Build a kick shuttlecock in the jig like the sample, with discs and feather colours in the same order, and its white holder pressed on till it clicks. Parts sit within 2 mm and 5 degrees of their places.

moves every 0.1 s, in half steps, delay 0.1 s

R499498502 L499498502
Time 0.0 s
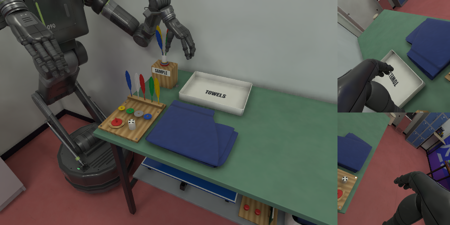C540 R417567387500600500579500439096t515488623i521606624m504606625r487607622l472604602e332555375 L508598469500600500421499561096t515512623i521394624m504394625r487393622l472396602e465602536

L497496496
L496492486500498500500
L491488470498494499500
L486484454497490501500
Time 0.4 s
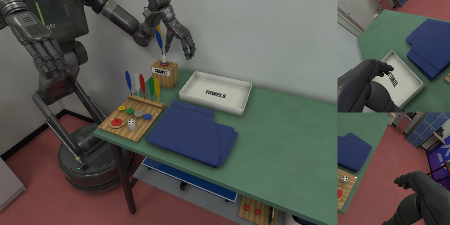C540 R417567387500600500579500439096t515488623i521606624m504606625r487607622l472604602e332555375 L508597467499600500420499560096t515512623i521394624m504394625r487393622l472396602e465602534

L479480446497484501500
L471478448497478501500
L463482458496472500500
L460486468495466502500
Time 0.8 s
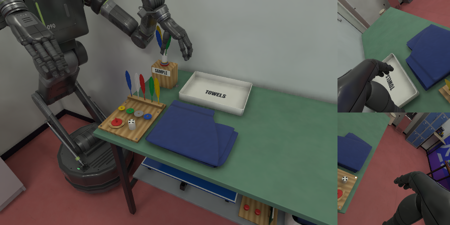C540 R417568387500600500579500439096t515488623i521606624m504606625r487607622l472604602e332555375 L503594456499600498413500550096t515512623i521394624m504394625r487393622l472396602e465600524

L458486476495462502500e489492460
L458486476495464502500e512474481
L458484473495466502500e554428517
L458486476495466502500e576390536
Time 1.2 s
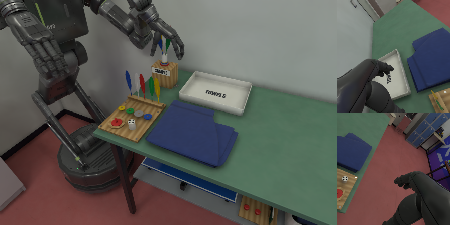C540 R416568387500600500579500439096t515488623i521606624m504606625r487607622l472604602e332555375 L495591449499600494403501526096t515512623i521394624m504394625r487393622l472396602e464597517

L467492485496468503500e563388526
L477496492496476503500e536422510
L485496494496486503500e517454502
Le507480499
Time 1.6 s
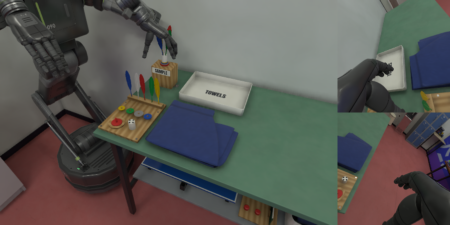C540 R417568387500600500579500439096t515488623i521606624m504606625r487607622l472604602e332555375 L489590446501600492400501506096t515512623i521394624m504394625r487393622l472396602e475578522

L497496501499498502500
L500498504
hold
hold
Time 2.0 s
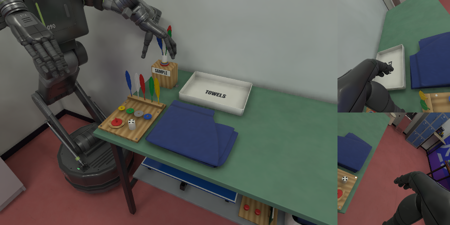C540 R416568387500600500579500439096t515488623i521606624m504606625r487607622l472604602e332555375 L488590445500600491400500504096t515512623i521394624m504394625r487393622l472396602e476576522

hold
L498498504
hold
L500496504
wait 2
L498498504
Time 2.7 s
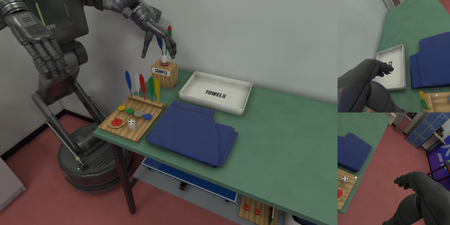C540 R416568387500600500579500439096t515488623i521606624m504606625r487607622l472604602e332555375 L488590446500600491400500505096t515512623i521394624m504394625r487393622l472396602e476576522

hold
B500498502
B500495505
B501491508
B501487512
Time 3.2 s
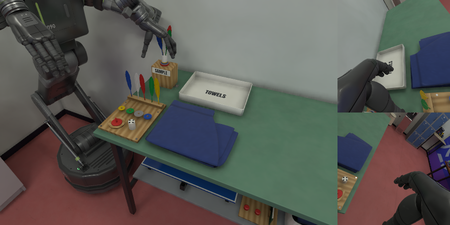C540 R417567387500600500580500439096t515488623i521606624m504606625r487607622l472604602e332555374 L488590446500600491400500504096t515512623i521394624m504394625r487393622l472396602e476576522

B501483516
B501479519
B502476522
B502472526
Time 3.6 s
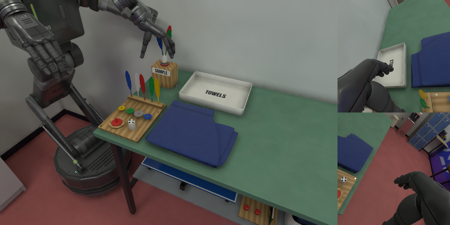C540 R418568383500600500582500443096t515488623i521606624m504606625r487607622l472604602e334555367 L487590446500600491400500499096t515512623i521394624m504394625r487393622l472396602e471576521

B502469529
B502465532
B503462535
B504459538
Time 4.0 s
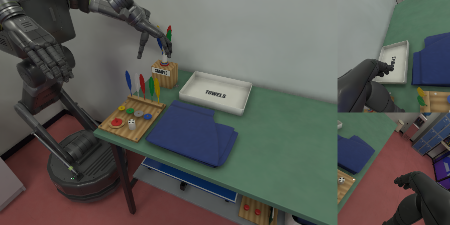C540 R421567377500600500587500451096t515488623i521606624m504606625r487607622l472604602e339555354 L484590446501600491400500491096t515512623i521394624m504394625r487393622l472396602e461576519

B504456541
B504453544
B504450546
B505448548
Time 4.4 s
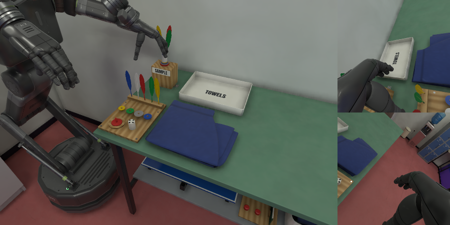C540 R427567369500600500592500462096t515488623i521606624m504606625r487607622l472604602e348555335 L480590445502600491402500478096t515512623i521394624m504394625r487393622l472396602e449576515

B505446550
B505443553
B506442554
B506439556
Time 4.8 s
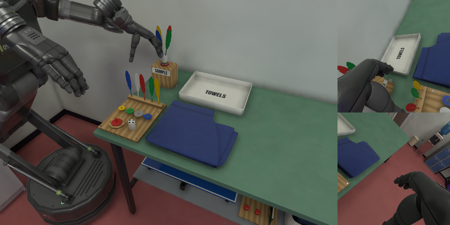C540 R435568359500600500597500477096t515488623i521606624m504606625r487607622l472604602e362555314 L476590442503600492407500463096t515512623i521394624m504394625r487393622l472396602e434576507

B506437558
B506437559
B507436560
B507435561
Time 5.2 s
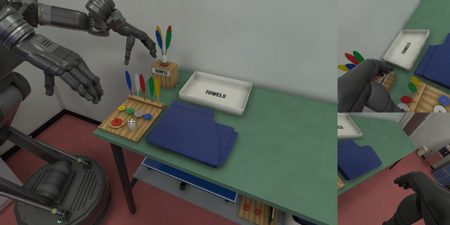C540 R445568350500600500600500494096t515488623i521606624m504606625r487607622l472604602e382555293 L471590439505600492415500448096t515512623i521394624m504394625r487393622l472396602e418576495

B507434561
B507433562
B507433562
B507433562
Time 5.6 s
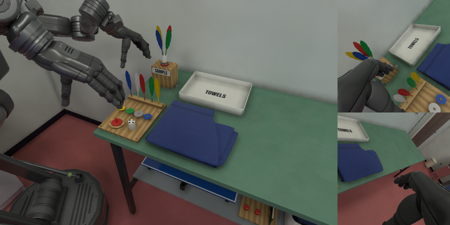C540 R458567343500600500599500513096t515488623i521606624m504606625r487607622l472604602e407555275 L467590435506600493426500432096t515512623i521394624m504394625r487393622l472396602e405576480

B507434562
B507434562
B507435560
B506436559
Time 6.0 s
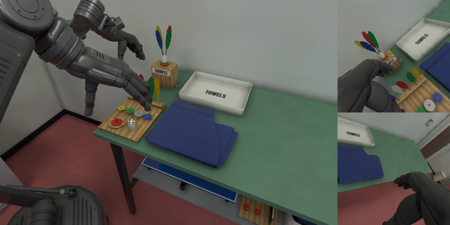C540 R473567338500600500595500532096t515488623i521606624m504606625r487607622l472604602e436555261 L464590430507600495441500420096t515512623i521394624m504394625r487393622l472396602e394576463

B506437558
B506437559
B506439557
B506441555
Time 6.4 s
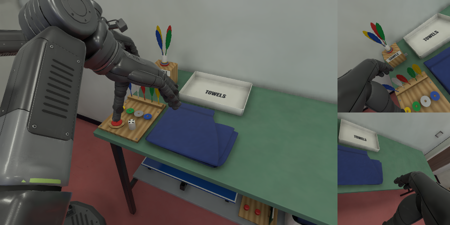C540 R487567336500600500587500549096t515488623i521606624m504606625r487607622l472604602e464555254 L461590425508600496456500410096t515512623i521394624m504394625r487393622l472396602e387576444

B506444552
B505446550
B505448549
B505450546
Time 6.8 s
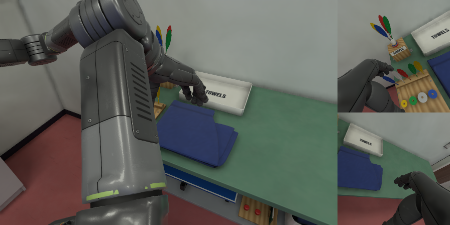C540 R501568337500600500578500562096t515488623i521606624m504606625r487607622l472604602e491555252 L460590420508600498472500404096t515512623i521394624m504394625r487393622l472396602e383576427

B504453544
B503455542
B503458539
B503462535
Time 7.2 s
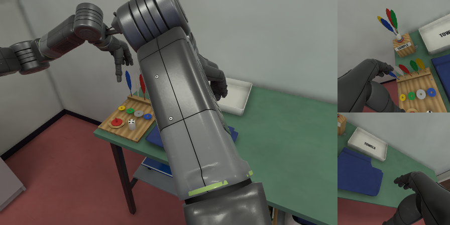C540 R511568339500600500569500573096t515488623i521606624m504606625r487607622l472604602e514555254 L460590416509600499485500401096t515512623i521394624m504394625r487393622l472396602e383576412

B503465532
B503468530
B502472527
B501475523
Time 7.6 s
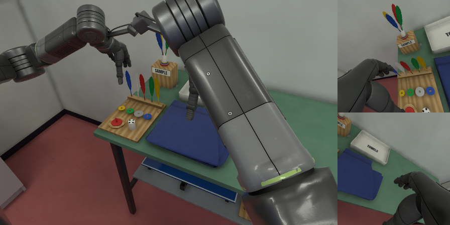C540 R519568341500600500561500579096t515488623i521606624m504606625r487607622l472604602e530555257 L460590413509600500495500400096t515512623i521394624m504394625r487393622l472396602e384576401

B501479519
B501483516
B501487513
B501490509
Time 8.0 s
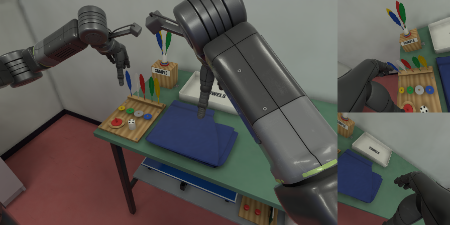C540 R524568343500600500556500583096t515488623i521606624m504606625r487607622l472604602e540555260 L460590411509600500501500400096t515512623i521394624m504394625r487393622l472396602e384576395

B501494505
hold
hold
hold
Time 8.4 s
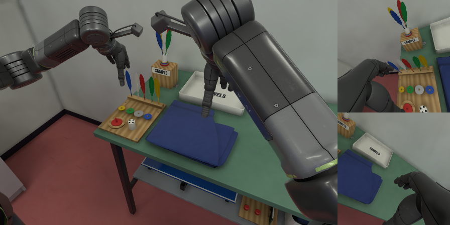C540 R525568344500600500555500584096t515488623i521606624m504606625r487607622l472604602e543555261 L460590411509600500503500400096t515512623i521394624m504394625r487393622l472396602e385576393

hold
hold
hold
Lm500502500
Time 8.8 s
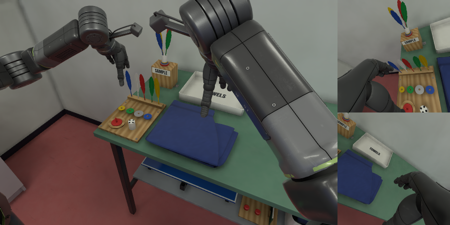C540 R525567344500600500555500584096t515488623i521606624m504606625r487607622l472604602e543555261 L460590411509600500503500400096t515512623i521394624m504394625r487393622l472396602e385576393

Li498500500m500519499r500511501l500502501
Li496500500m500544485r500542494l502524507
Li495500500m502556462r502564467l506554496
Lm502542456r503552448l507562468
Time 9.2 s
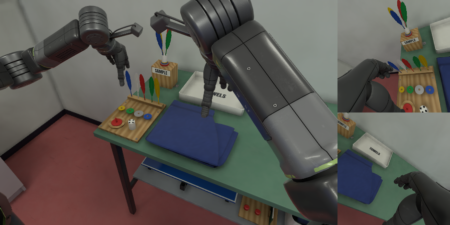C540 R525568344500600500555500584096t515488623i521606624m504606625r487607622l472604602e543555260 L460590411509600500503500400092t515512623i519394624m504415623r487408622l472402605e385576393

Li498500500m502519468r502523454l504539454
Lr501504475l502512462
Lm500501493
Li500501500m500500495r500501497
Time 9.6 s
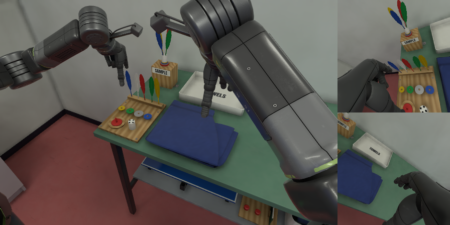C540 R525568344500600500555500584096t515488623i521606624m504606625r487607622l472604602e543555260 L460590411509600500503500400071t515512623i516395624m506456579r490459570l478461565e385576393

L497502501t500494501i500506501r500500498l500500498
L499510502t500489501i499511501e495498502
L500526504501498498500t500488501i499514499e489496503
L500540509499496497500t500489499i500514492e486504501
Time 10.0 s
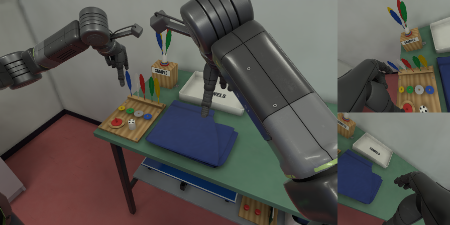C540 R525568344500600500555500584096t515488623i521606624m504606625r487607622l472604602e543555260 L460591411509600500503500400063t515507624i515401625m506456574r490460566l478461560e385576393

L502550510499494497500t500489493i500513485e488518496
L503554511500494496500t500487486i501511485e492526494
L505556512t500489484i500503492
L505558512502496496500t500495494i500500499
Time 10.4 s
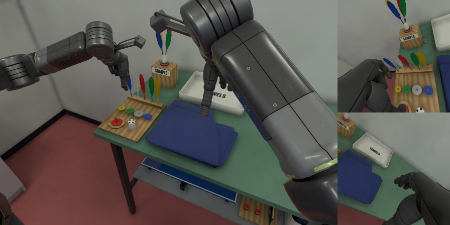C540 R525568344500600500555500584096t515488623i521606624m504606625r487607622l472604602e543555260 L461600413511599501507500400037t516491618i515420611m506456574r490460566l478461560e383578393

L505556512502494496500t500490499i502510496m500500498r500499498l501500498
L505556512500494496500t500499497i500502498m501500500r500499500l501500500
L505556512499496497500t500492497i501508498m500500499r500500499l500500499
L504556514502496496500t500503496i499495500m500500501r500500501l500500501
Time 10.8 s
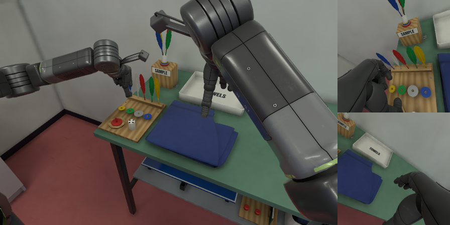C540 R525568344500600500555500584096t515488623i521606624m504606625r487607622l472604602e543555260 L463613416513599501510500401024t516481611i517427607m506456573r490459565l479461559e382584390

L503556511502494496500
L503556511500494496500i499495500e500518491
L505556512500494496500
L504556514
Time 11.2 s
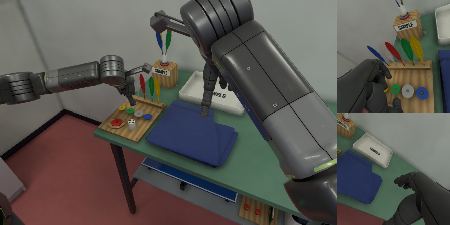C540 R525568344500600500555500584096t515488623i521606624m504606625r487607622l472604602e543555261 L464624418515599502514500401028t516483607i516423607m506456574r490460566l479461560e382589388

L503556511501496498500e505532482
L503552511502496496500
L502544505
L500528504501498498500
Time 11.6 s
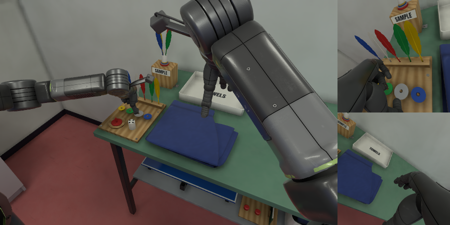C540 R525568344500600500555500584096t515488623i521606624m504606625r487607622l472604602e543555261 L466636421516599503517500401029t516484607i516422607m506456574r490460566l479461560e383594385

L499514502
hold
hold
hold
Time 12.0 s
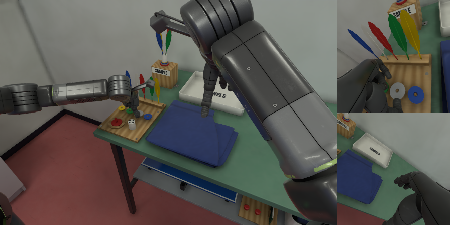C540 R525568344500600500555500584096t515488623i521606624m504606625r487607622l472604602e543555261 L466641422517599503518500402029t516484607i516422607m506456574r490460566l479461560e383596384

L496502498
L496510500
L496516500
L497520501
L498518499
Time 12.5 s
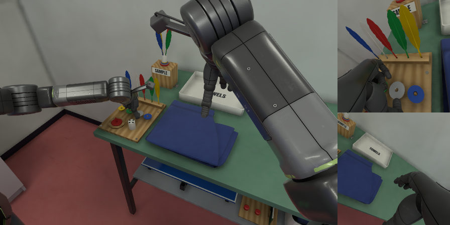C540 R525568344500600500555500584096t515488623i521606624m504606625r487607622l472604602e543555261 L466643422517599503518500402029t516484607i516422607m506456574r490460566l479461560e383597384

L498512499
L498504499
hold
hold
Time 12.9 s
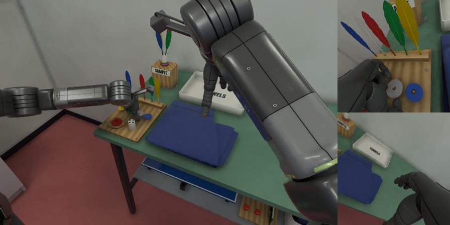C540 R525568344500600500555500584096t515488623i521606624m504606625r487607622l472604602e543555261 L466646422517599503518500402029t516484607i516422607m506456574r490460566l479461560e383598383

Lt501495499i501505500
hold
Lt501495500i501505500
Lt500497500i500505500
Li500505500
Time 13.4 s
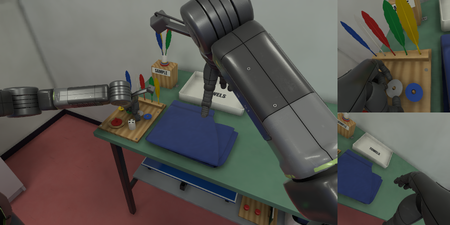C540 R525568344500600500555500584096t515488623i521606624m504606625r487607622l472604602e543555261 L466646422517599503518500402022t517479606i517427607m506456574r490460566l479461560e383598383

Li500505500
Lt500501500i500501500l500500499
Lt500498499i500503498m500500497r500500497l500500497
L498496499l501500497
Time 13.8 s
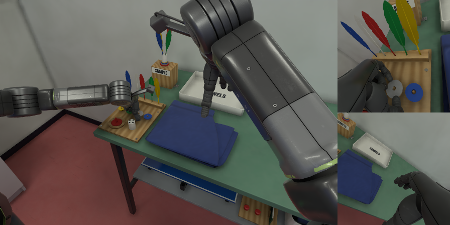C540 R525568344500600500555500584096t515488623i521606624m504606625r487607622l472604602e543555261 L466646422517598504518500402021t516479607i517430608m506456574r490460566l479461560e383598383

L498492499t501495499i501505499m500500497r500500497
L496482498m500500497r500500497l501499498
L496470500m500500497l500500498
L483466493t500496499m500500497r500500497l500500498
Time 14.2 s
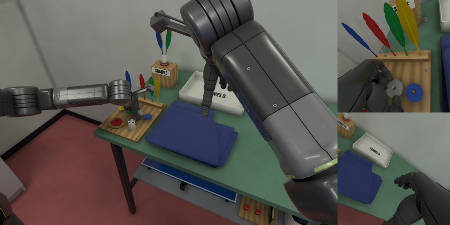C540 R525568344500600500555500584096t515488623i521606624m504606625r487607622l472604602e543555261 L466644422517598503517500402020t517478607i517430608m506456570r490460562l479461557e383598383

L465470481m500500497r500500497l500500498
L440480468e441500509
L419486457498500499500m500500497r500499498l500499498e422502506
L415494455e419504500
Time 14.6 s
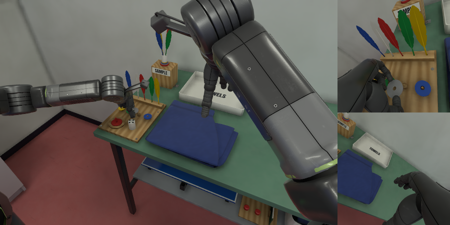C540 R525568344500600500555500584096t515488623i521606624m504606625r487607622l472604602e543555261 L460639418517598504518501402020t516479607i517430608m506456567r490460559l479460554e376597385

L427500459e430506495
L450506471m500499499r499499499l500499499
L473508486
L489504494
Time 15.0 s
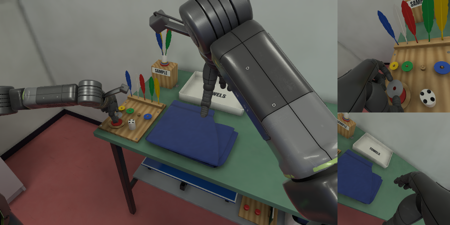C540 R525567344500600500555500584096t515488623i521606624m504606625r487607622l472604602e543555260 L445639410518598503518500402020t516479607i517430608m506456565r490459558l478459552e362598384

hold
hold
hold
L499498502
hold
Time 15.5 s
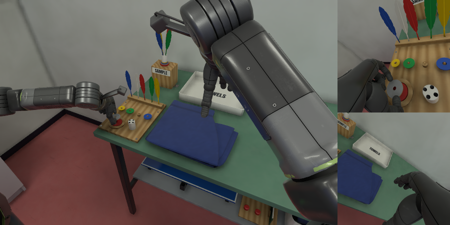C540 R525568344500600500555500584096t515488623i521606624m504606625r487607622l472604602e543555261 L444639410517598503518500402021t516479607i517430608m506455564r490458557l478459552e361598384

L499502502
L498504499
L496506498
L498506499
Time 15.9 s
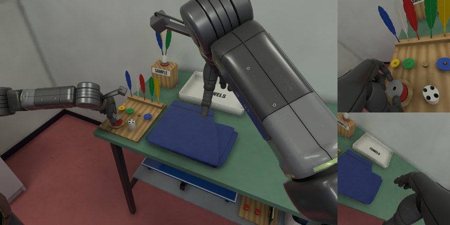C540 R525568344500600500555500584096t515488623i521606624m504606625r487607622l472604602e543555261 L444640410517598503518500402021t516479607i517430608m506455564r490458557l478459552e361599384

L498508499
L499512497
L499514497
L498514499
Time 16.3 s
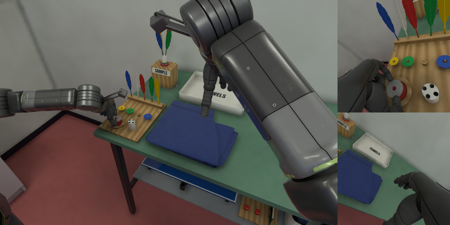C540 R525568344500600500555500584096t515488623i521606624m504606625r487607622l472604602e543555261 L444643410517598503518500402021t516479607i517430608m506455564r490458557l478459552e361599383

L498514499
L498514499
L498508499
L498502499
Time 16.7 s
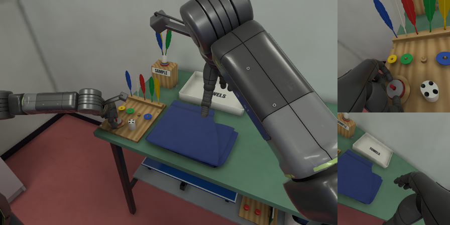C540 R525568344500600500555500584096t515488623i521606624m504606625r487607622l472604602e543555261 L444646410517598503518500402021t516479607i517430608m506455564r490458557l478459552e361601382

hold
hold
Lt500498499i500503499
Lt500501500i500501500
Li500499500
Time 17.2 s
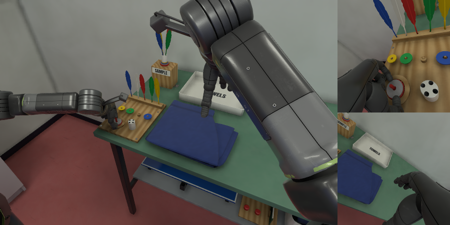C540 R525568344500600500555500584096t515488623i521606624m504606625r487607622l472604602e543555261 L444646410517598503518500402021t516479607i517430608m506455564r490458557l478459552e361601382

Lt500502500i500498500
Lt500503500i500497500
Lt499505500i499493499m500501503r500500502l500500502
Lm500501506r500501504l500500503
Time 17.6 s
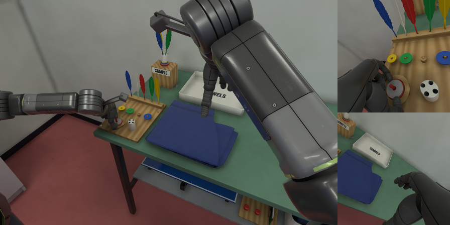C540 R525568344500600500555500584096t515488623i521606624m504606625r487607622l472604602e543555261 L444646410517598503518500402025t516481607i517427608m506455564r490458557l478459552e361601382

Lm500501507l501502505
Lm500500506r501502504l500501503
Lm500500504r501502503
Lt501499500m500500503r500501503l500500502
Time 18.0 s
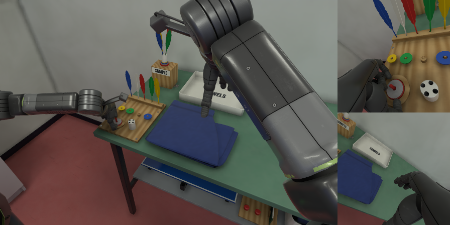C540 R525568344500600500555500584096t515488623i521606624m504606625r487607622l472604602e543555261 L444646410517598503518500402030t515485607i516422607m506456572r490460562l478460557e361601382

Lr500499503l501501503
hold
hold
L498494499
L498486499
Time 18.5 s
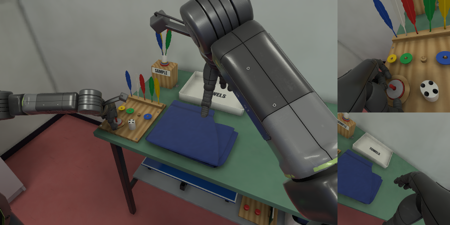C540 R525568344500600500555500584096t515488623i521606624m504606625r487607622l472604602e543555261 L444646410517598503518500402029t516484607i516422607m506457574r490460566l479461559e361601382

L500472500
L504460502
L520458504t500498499i500501500e525484513
L549468510t500495499i500503499m500500498r500500499l500500499e553486512
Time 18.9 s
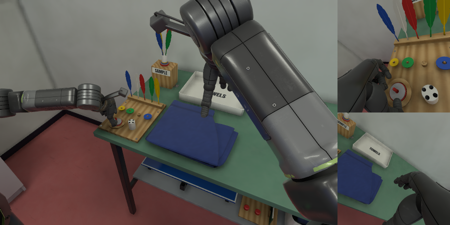C540 R525568344500600500555500584096t515488623i521606624m504606625r487607622l472604602e543555261 L445640410517598503518500402029t516484607i516422607m506457574r490460566l479461559e361600383

L577484516t500498499i500501500m500500501r499500500l501500500e580492506
R498498499 L601496519t500497500i500503500m500500499r500500499l500500499e601494497
L607504520t500501500i500501500m500500501r500500501l500500501e607492491
L598508520t500499500i500502500r501500500l500500499e601488485
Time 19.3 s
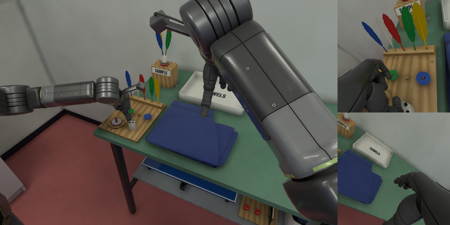C540 R525568344500600500555500584096t515488623i521606624m504606625r487607622l472604602e543555261 L462638414517599502518499402024t516480606i516425607m506457574r490460565l479461559e376597384

L571512515t500501500i500500501r500500501l500500501e575490485
L543510509t500501500
L518508505i500499500
hold
